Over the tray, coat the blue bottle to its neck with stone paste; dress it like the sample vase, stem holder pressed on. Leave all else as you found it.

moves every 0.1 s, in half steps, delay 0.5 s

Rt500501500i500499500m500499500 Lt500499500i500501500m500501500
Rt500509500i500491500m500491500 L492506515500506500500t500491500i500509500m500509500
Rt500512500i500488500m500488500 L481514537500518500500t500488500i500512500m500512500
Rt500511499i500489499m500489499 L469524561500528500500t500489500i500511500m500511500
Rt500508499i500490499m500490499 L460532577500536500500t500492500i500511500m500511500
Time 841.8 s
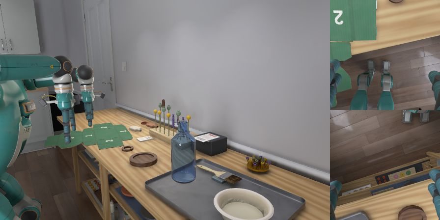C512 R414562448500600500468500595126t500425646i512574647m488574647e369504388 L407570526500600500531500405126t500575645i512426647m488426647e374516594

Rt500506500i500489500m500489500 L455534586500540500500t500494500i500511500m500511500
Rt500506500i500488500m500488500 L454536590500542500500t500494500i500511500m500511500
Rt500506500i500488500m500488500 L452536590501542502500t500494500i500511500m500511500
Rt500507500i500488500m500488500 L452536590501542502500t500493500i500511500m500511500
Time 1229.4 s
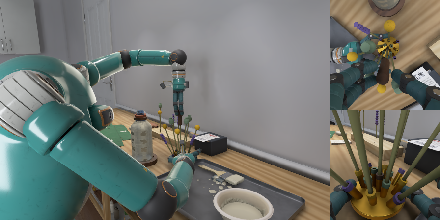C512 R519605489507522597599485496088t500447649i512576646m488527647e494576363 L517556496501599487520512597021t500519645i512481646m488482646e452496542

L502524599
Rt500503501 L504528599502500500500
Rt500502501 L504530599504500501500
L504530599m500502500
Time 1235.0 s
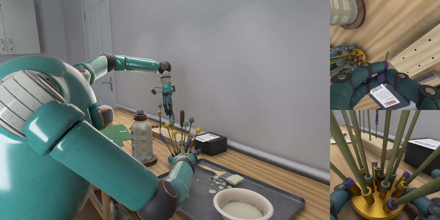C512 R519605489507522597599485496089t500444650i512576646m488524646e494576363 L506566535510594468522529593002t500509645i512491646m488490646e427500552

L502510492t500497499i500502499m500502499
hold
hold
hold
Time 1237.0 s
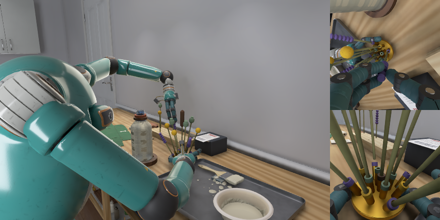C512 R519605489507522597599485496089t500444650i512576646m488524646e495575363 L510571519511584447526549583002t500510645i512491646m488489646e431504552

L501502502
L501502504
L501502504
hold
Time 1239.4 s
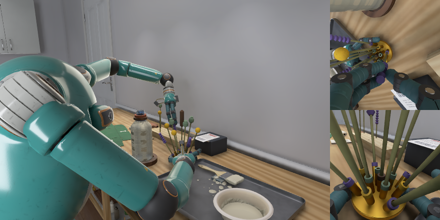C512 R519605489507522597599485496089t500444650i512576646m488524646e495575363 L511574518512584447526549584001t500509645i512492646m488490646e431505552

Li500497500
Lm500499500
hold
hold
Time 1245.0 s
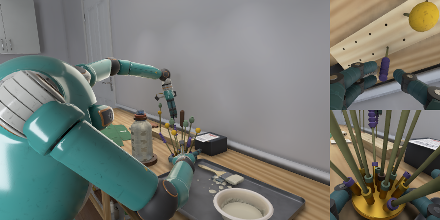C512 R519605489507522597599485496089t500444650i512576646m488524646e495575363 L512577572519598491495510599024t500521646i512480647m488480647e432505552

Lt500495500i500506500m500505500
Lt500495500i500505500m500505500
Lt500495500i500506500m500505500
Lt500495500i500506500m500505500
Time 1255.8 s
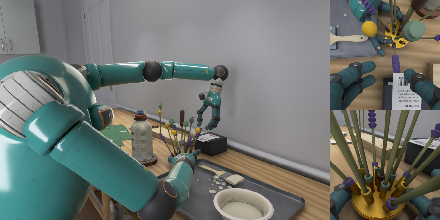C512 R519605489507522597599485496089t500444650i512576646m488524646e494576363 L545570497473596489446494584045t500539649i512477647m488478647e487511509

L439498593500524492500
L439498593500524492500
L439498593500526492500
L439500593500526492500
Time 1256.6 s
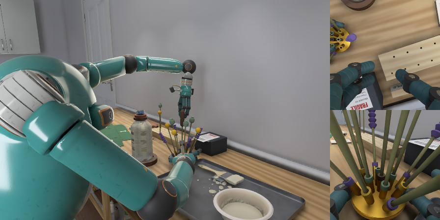C512 R519605489507522597599485496089t500444650i512576646m488524646e494575363 L520567536485599497479500598031t500524646i512477647m488477647e456503541

L442498591500524492500
L443498585500522490500
L455504568500518492500
L471510547501512496500
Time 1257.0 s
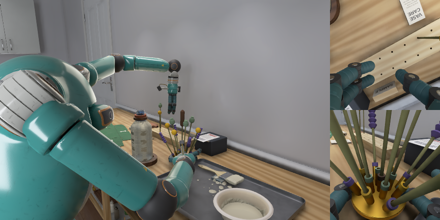C512 R519605489507522597599485496089t500444650i512576646m488524646e494575363 L507566556492600499498501600030t500524646i512477647m488477647e439501549

L487510522500508498500
hold
hold
hold
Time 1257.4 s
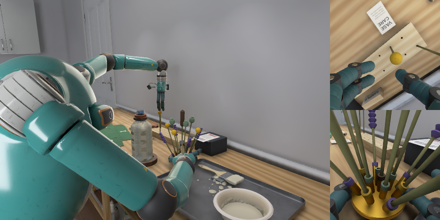C512 R519605489507522597599485496089t500444650i512576646m488524646e494575363 L495566575498600500515501599030t500524646i512477647m488477647e426499552

hold
hold
L502512499498498501500
L505524495497498503500
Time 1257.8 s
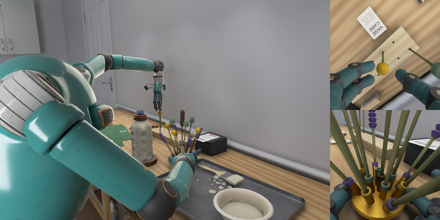C512 R519605489507522597599485496089t500444650i512576646m488524646e494575363 L492567580500600500520500598030t500524646i512477647m488477647e423499552

L505528497497500503500
L502524499e510502500
L500514500e504498501
L500504500e502498500
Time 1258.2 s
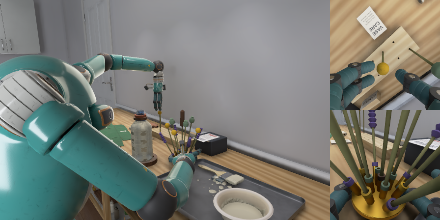C512 R519605489507522597599485496089t500444650i512576646m488524646e494575363 L492567580500600500520500598030t500524646i512477647m488477647e423499552

hold
hold
hold
Lt500497500i500502500m500503500
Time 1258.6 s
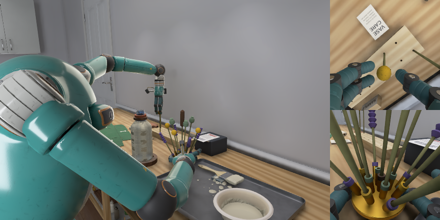C512 R519605489507522597599485496089t500444650i512576646m488524646e494575363 L493572579498600498520503598030t500524646i512477647m488477647e425501552

Lt500494500i500505500m500505500
Lt500494500m500505500
Lt500494500i500505500m500505500
Lt500494500i500505500m500505500
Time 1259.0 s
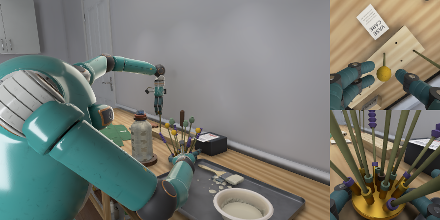C512 R519605489507522597599485496089t500444650i512576646m488524646e494575363 L493573579498600498520503598030t500524646i512477647m488477647e425501552

Lt500494500i500505500m500505500
Lt500498499i500501500m500501500
Lt500492497i500505498m500506498
Lt500486494i500510496m500510496
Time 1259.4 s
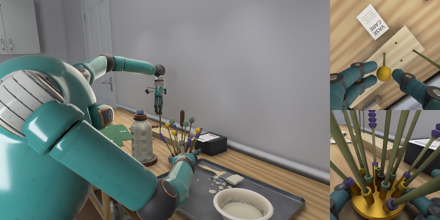C512 R519605489507522597599485496089t500444650i512576646m488524646e494575363 L493573579498600498520503598020t500519646i512481647m488481647e425501552

Lt500483492i500513495m500513495
hold
Lm500514495
Li500512496
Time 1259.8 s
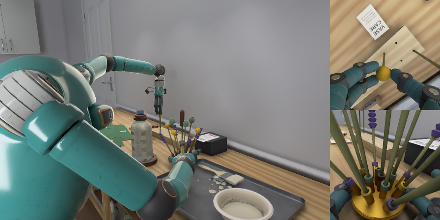C512 R519605489507522597599485496089t500444650i512576646m488524646e494575363 L493572579498600498520503598016t500516646i512483647m488484647e425501552

hold
hold
L500474500
L502444499
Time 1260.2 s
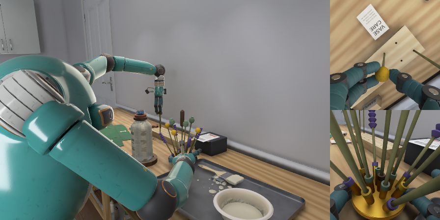C512 R519605489507522597599485496089t500444650i512576646m488524646e494575363 L493573579498600498520503598012t500513645i512485646m488484647e425501552

L510428484498506500500
L519432463496512501500
L535458436491522502500
L548488417487528501500
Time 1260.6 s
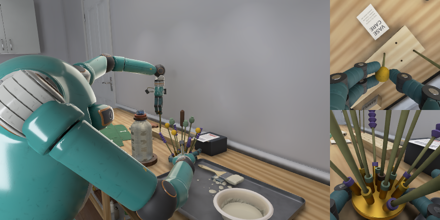C512 R519605489507522597599485496089t500444650i512576646m488524646e494575363 L493572579498600498520503598012t500513645i512485646m488485647e425501552

L552504407487532501500
L552504407487532501500
L552504407485532501500e552506488
L552504407485532501500e553504484
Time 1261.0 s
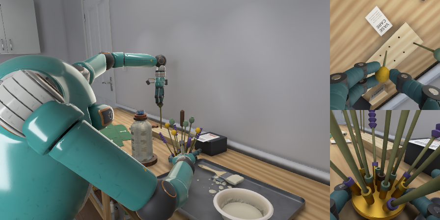C512 R519605489507522597599485496089t500444650i512576646m488524646e494576363 L496558574498600496525505597011t500513645i512485646m488485647e425498551

L552504407487532501500
L552502407487532501500
L554504408485530501500
L552504409485530501500
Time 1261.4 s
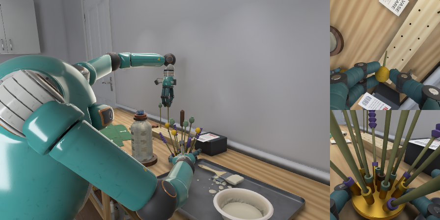C512 R519605489507522597599485496089t500444650i512576646m488524646e494576363 L507558554495599487547514587011t500513645i512485646m488485647e434499550

L551504411488530499500
L546506418488528499500
L531516439492520500500
L515526462496510499500
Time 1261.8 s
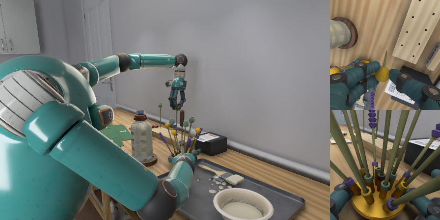C512 R519605489507522597599485496089t500444650i512576646m488524646e494575363 L518558533490597479566522572011t500513645i512485646m488485647e447501546

L504520484
L499508496498500500500
hold
hold
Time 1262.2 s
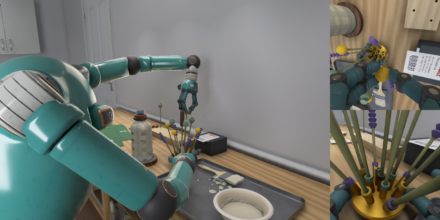C512 R519605489507522597599485496089t500444650i512576646m488524646e494575363 L528560515484595473580528554011t500513645i512485646m488485647e461504538

hold
hold
hold
hold
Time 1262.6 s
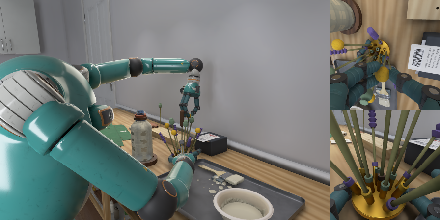C512 R519605489507522597599485496089t500444650i512576646m488524646e494575363 L529563511484595472581529551011t500513645i512485646m488485647e464506537

L502506500497502505500
L504510501494502509500
L502508499496502507500
hold
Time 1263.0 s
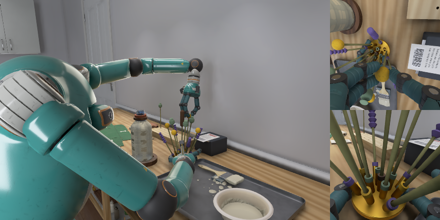C512 R519605489507522597599485496089t500444650i512576646m488524646e494575363 L529563511484595472581529551011t500513645i512485646m488485647e463506537

Lt500486494i500512495m500514494
hold
hold
L502502499t500483492i500514494m500516493
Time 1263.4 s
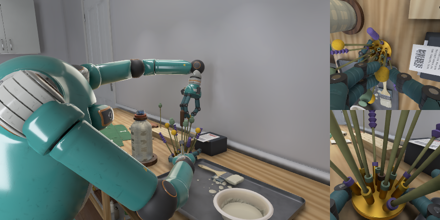C512 R519605489507522597599485496089t500444650i512576646m488524646e494575363 L529564511480593470580533550011t500513645i512485646m488485647e465508535

L500504498t500476487i500520491m500522490
L499508498t500475486m500523489
L499512498
L499520496498500501500i500520491
